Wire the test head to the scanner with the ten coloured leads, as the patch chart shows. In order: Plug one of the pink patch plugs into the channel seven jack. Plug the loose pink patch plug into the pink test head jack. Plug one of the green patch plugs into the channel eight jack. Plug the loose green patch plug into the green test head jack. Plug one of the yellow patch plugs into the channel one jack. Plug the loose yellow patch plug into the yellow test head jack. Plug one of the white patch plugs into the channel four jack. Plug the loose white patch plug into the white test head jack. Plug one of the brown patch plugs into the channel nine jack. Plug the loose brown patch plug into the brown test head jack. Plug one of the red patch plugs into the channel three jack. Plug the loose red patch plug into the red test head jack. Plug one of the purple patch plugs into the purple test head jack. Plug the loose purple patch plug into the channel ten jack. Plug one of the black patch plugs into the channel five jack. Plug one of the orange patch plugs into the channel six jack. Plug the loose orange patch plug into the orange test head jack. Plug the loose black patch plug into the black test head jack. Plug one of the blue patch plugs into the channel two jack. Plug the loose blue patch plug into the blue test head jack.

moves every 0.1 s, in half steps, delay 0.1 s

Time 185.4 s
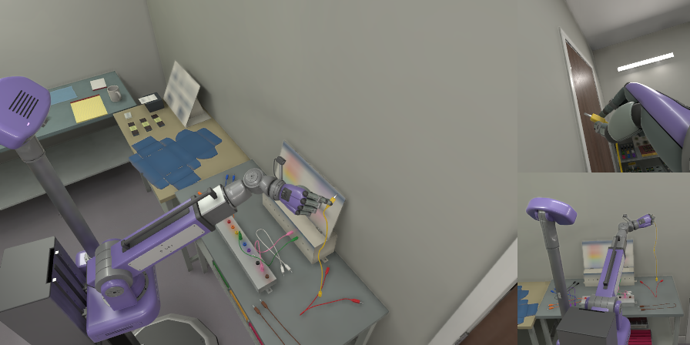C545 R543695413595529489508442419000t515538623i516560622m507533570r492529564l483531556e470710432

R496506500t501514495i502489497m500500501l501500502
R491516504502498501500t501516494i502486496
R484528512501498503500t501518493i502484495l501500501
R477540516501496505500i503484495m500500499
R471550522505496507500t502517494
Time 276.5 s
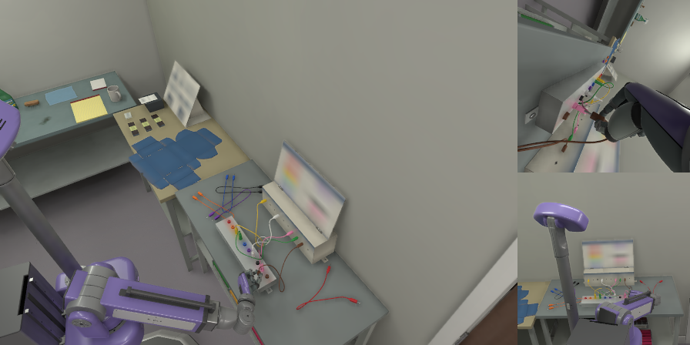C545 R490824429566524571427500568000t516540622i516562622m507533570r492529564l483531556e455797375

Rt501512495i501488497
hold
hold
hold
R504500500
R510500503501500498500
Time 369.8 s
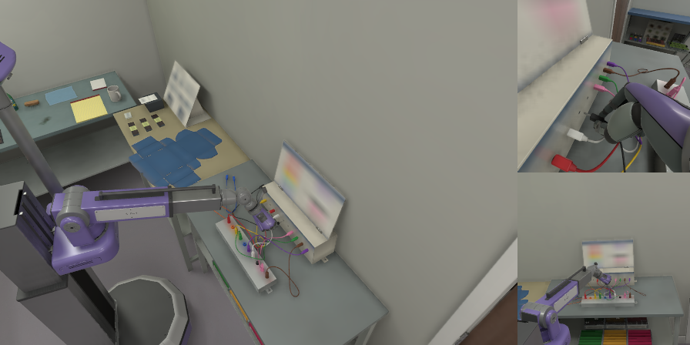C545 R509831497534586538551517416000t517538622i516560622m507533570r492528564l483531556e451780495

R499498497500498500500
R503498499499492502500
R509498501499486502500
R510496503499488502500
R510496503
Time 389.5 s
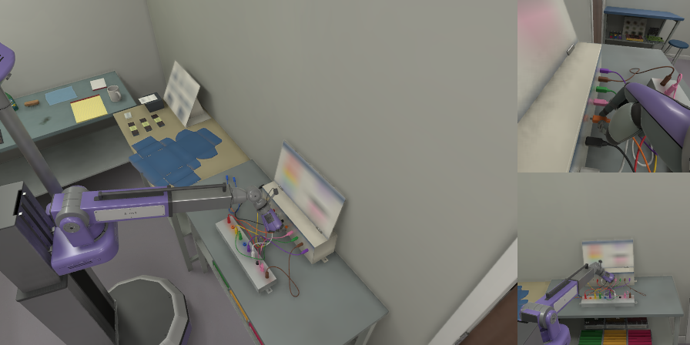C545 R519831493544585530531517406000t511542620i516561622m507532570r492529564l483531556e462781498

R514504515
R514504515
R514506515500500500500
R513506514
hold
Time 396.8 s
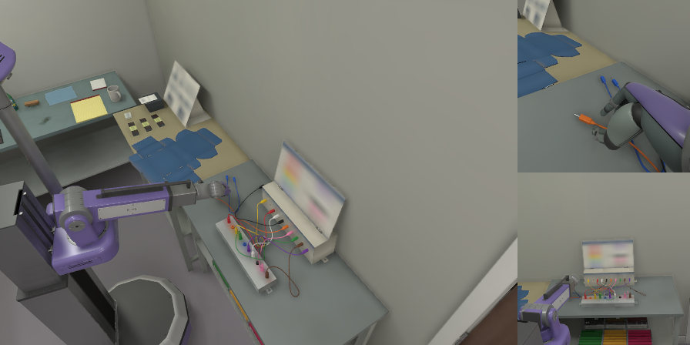C545 R435840553462591517552506585008t515528622i515567623m507537587r492531578l482532570e420787509

R480514514502502501500
R479522513
R481524510
R490520506
R495514501
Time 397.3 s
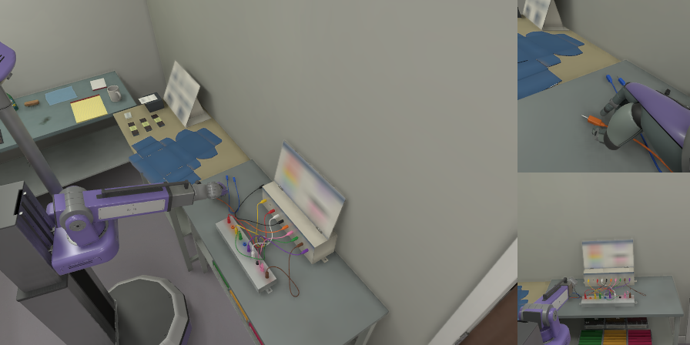C545 R430844557462591518553505585008t515528622i515567623m507537587r492531578l482532570e416791511

hold
hold
R501498498
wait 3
R499500497t499501500i500497499
R499502497t500504500i501494499
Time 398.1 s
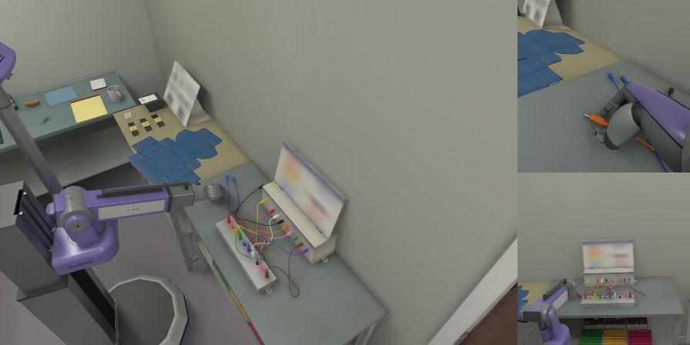C545 R430846557462591518553505585008t515528622i515567623m507537587r492531578l482532570e416793512

R499504497t500504500i501497499
R498504499t500504500i500501500
Rt500504500
R500502500i499503501
Rt499504500
Rt499504500
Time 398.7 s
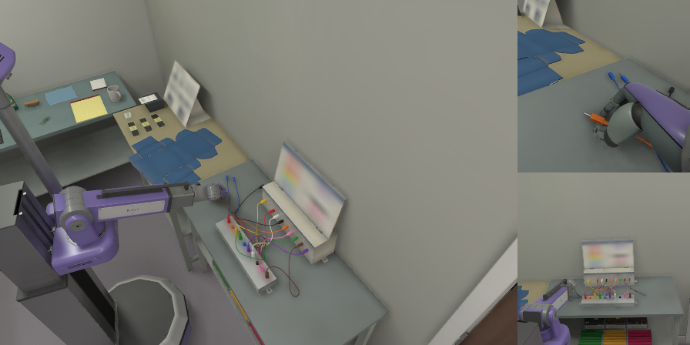C545 R430847557462591518553505585002t516533622i516564622m507537587r492531578l482532570e416793512

Rt499504500i500499500
Rt499504500i501497500
Rt499505500i501496500
R500502500i501495499
Rt499502499i500499500
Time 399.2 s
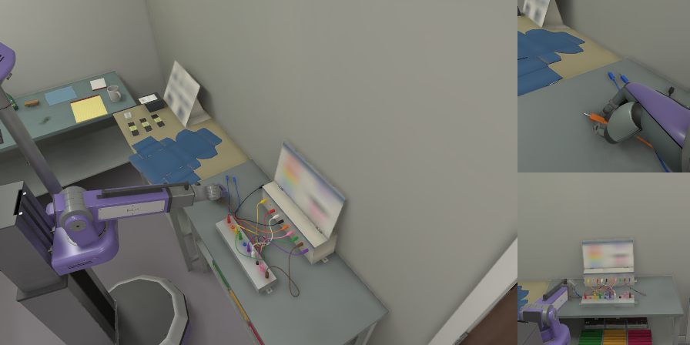C545 R430847557462591518553505585000t517536623i516562622m507537587r492531578l482532570e416793512

Rt499511495i501490497m500499498r500500498l501500499
Rt501521490i503480493m500498496r500499496l501499496
Rt502527486i505473489m500498496l502499496
Rm500498496r500499496l502499496
R498494499m500498496r500499496l502500496
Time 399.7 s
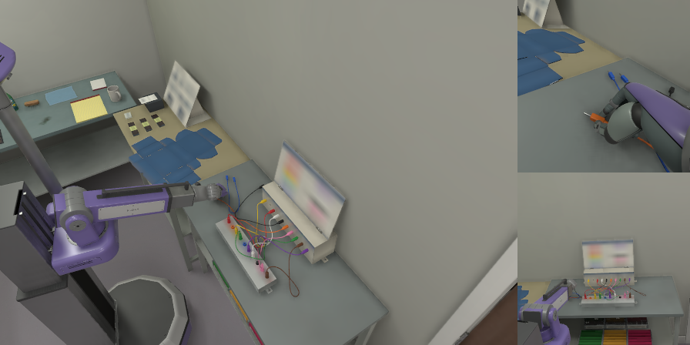C545 R430847557462591518553505585000t517539621i516560622m507535583r492531575l483531566e416793512

R498484499t502525487m500498496r500499496l501499496
R500466496499500495500t502522490i504477492m500499496r500499496l501499496
R502448492496502484500t500514494i502485495m500499496r500499496l500499496
R512432495491506467500t500510496i502488497m500499496r500499496
R526424503488508454500m500499496r500499496l500500498
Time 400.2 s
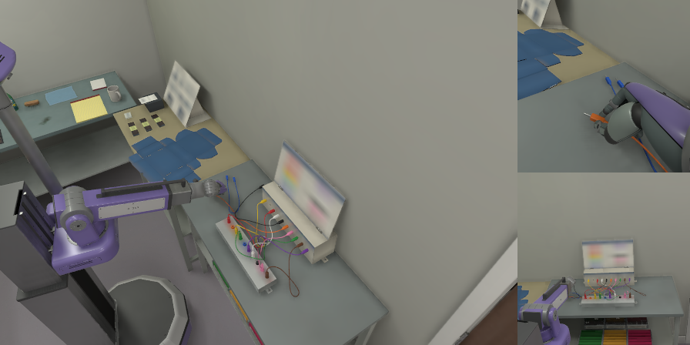C545 R430841556466593517553504584000t516539622i516560622m507533578r492529570l484530561e414788512

R543424513485508443500t501514494i502485495m500499496r500499496l501501498
R557430521486508436500t502518493i503483495m500499496r500500496
R562436520488506433500t502520491i503481494m500500496l500501499
R562440513489504431500t503523489i504478492
R561446498488502428500t503525487i504476490m500501498r499501498
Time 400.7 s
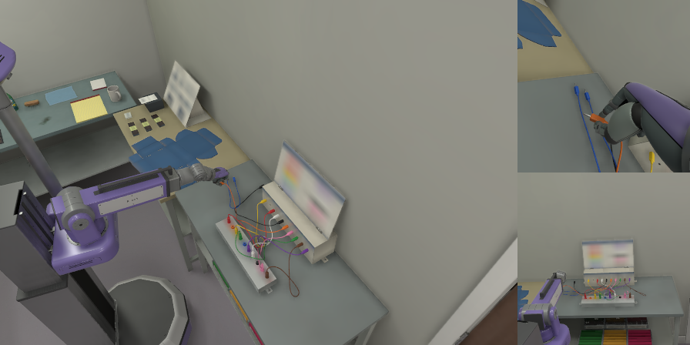C545 R445822560520598505556484581000t516538622i516559622m507532572r492528565l483531557e403773518

R558454483489502427500t503526487i505475490
R554464467489496427500
R550472450487492427500r500500498
R544482444488488437500
R533492452490486453500
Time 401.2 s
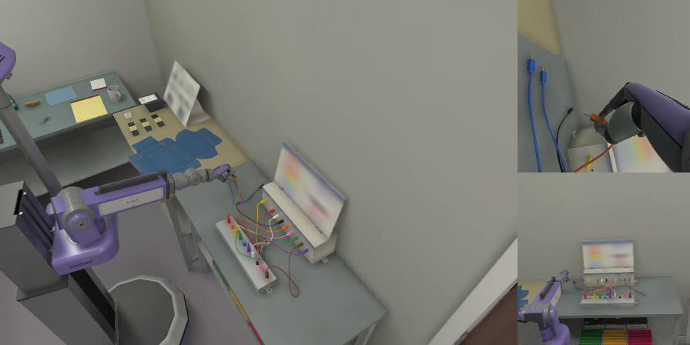C545 R459812554568573498540465584000t516538622i516559622m507533570r492529564l483531557e396778516

R528498456491484464500t503522489i504478491
R524498458492484470500t502520491i503480493m500500499l501500500
R528500452490482469500t501511496i502489497l501500499
R534500437487474462500l501500500
R534502422483466462500
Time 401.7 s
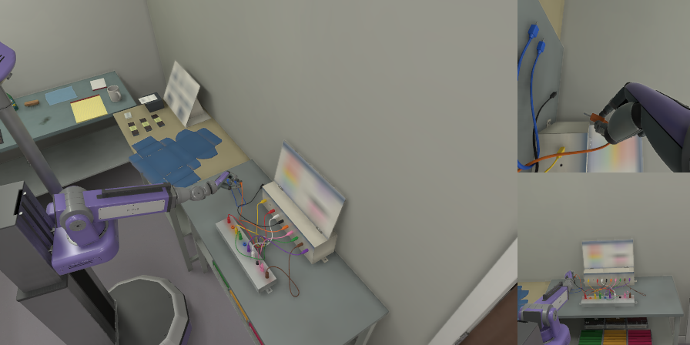C545 R468810542590543505512463592000t516538622i516560622m507533570r492529564l483531556e399787504

R522502414479464469500t501513495i502487496
R509502408476462477500t501516493i502484495
R496500403475462483500t502518492i503481494
R481496397474460489500t503521490i504479492
R464494394471462497500t503523489i504476491
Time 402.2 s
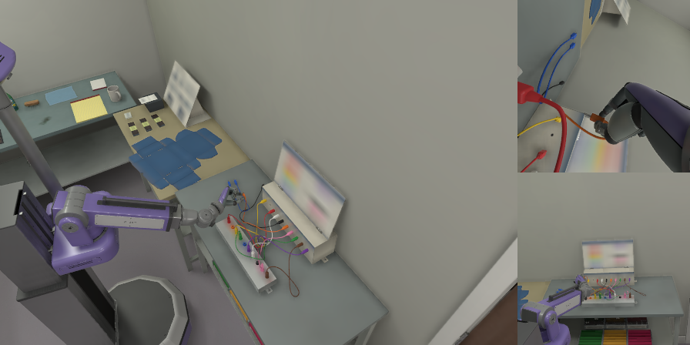C545 R471810521592525530474482595000t516538622i517559622m507533570r492529563l483531556e409791478

R455506395469466505500t503526487i503474489
R457530410471470511500i500474489
R462554434478476515500t506526487
R467564462489490512500i504475490
R473560487
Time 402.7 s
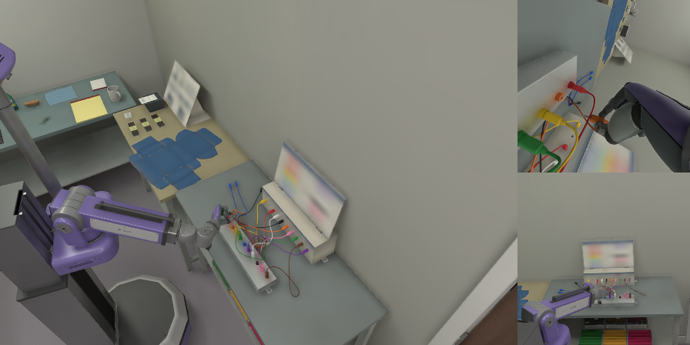C545 R460818500580539546450500587000t515538622i517559622m507533570r492529563l483531556e412787456

R485544498
R496526502t503528486i505473489
R500510500t502525488i504476490
R500502500t501518493i503483495
Rt501514495i502487496
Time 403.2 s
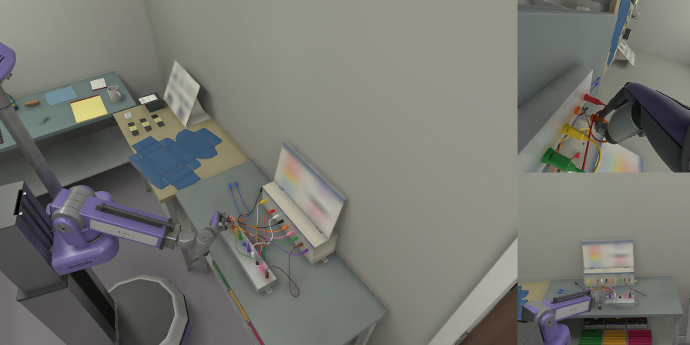C545 R458826499580540545451499587000t515538622i517559622m507533570r492529563l483531556e410794455

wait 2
Rt502516494
R500500500
hold
R500500500
hold
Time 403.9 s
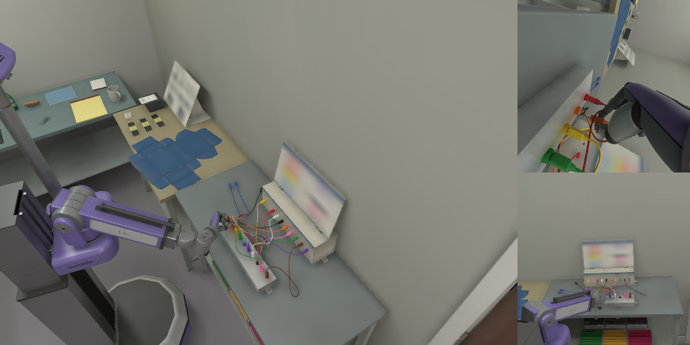C545 R458827499580540545451499587000t514537623i517558622m507533570r492529563l483531556e410794455

hold
R500494500
R501488498502500501500
R501478498504500505500
R500470496508500507500
R500462496509500505500
R502460497509500505500
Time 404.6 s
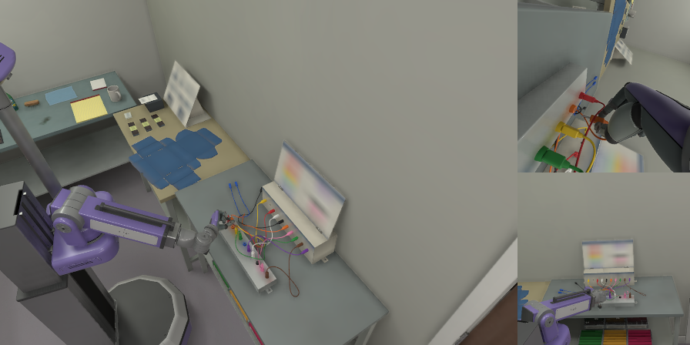C545 R458823499579541546451496587000t514537623i517558622m507533570r492529563l483531556e410791454

R502460497509500505500
R500462493509500505500
R486472488507500504500
R477486484
R476506486
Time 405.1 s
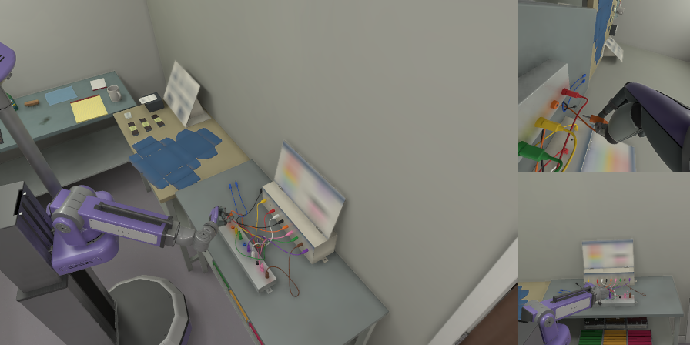C545 R457814497577542549451488587000t514537623i517558622m507533570r492529563l483531556e410786452

R484522488502500501500
R492534493
R497536498
R498538499
R500538500
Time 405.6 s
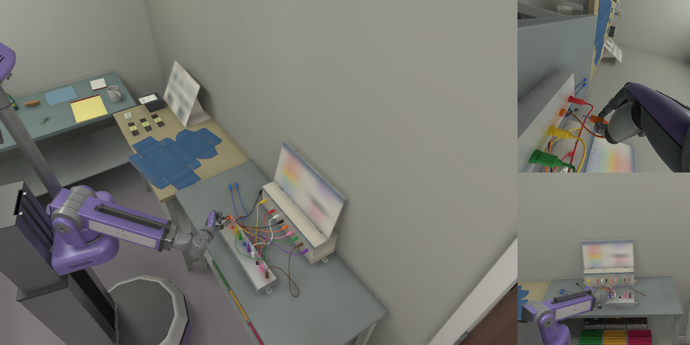C545 R454819495576541549452486586000t514537623i517558622m507533570r492529563l483531556e407790450

R503536502
R506532506
R514520515
R521508524
R525500528
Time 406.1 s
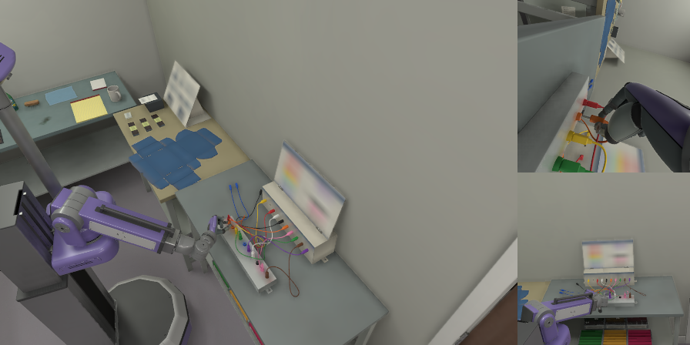C545 R455828497576541549452486586000t514537623i517558622m507533570r492529563l483531556e409797451

R526500527
R524500526
R523498525
R517498519
R510498510
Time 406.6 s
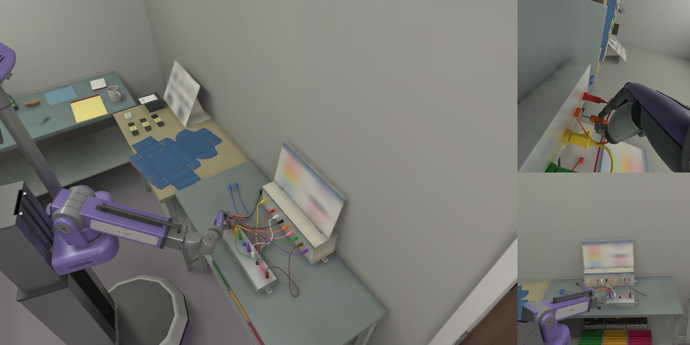C545 R462828504576542549452486586000t514537623i517558622m507533570r492529563l483531556e416798457

R498496499
R490494490
R478492478
R468492472
R462492466
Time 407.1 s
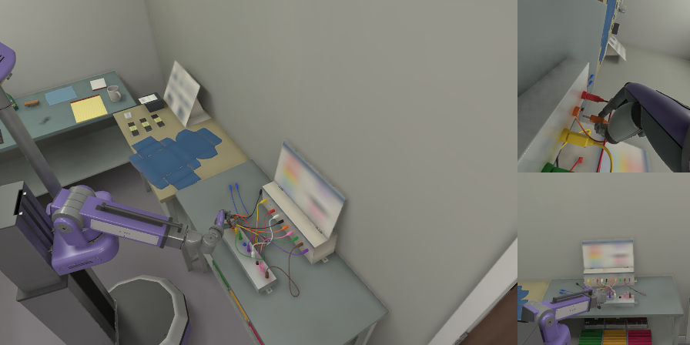C545 R461827503576542549452486586000t514537623i517558622m507533570r492529563l483531556e415797456

R463494469
R470494476
R480496483
R489498491
hold
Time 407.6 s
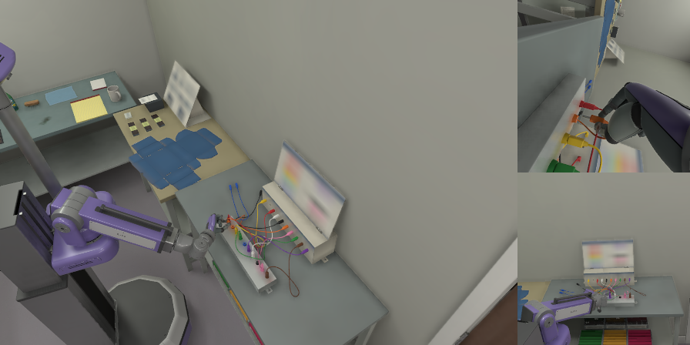C545 R453826497576542549452486586000t514537623i517558622m507533570r492529563l483531556e407796451

hold
hold
R504500498
R507502495501500498500
R512508500
R515512506501500498500
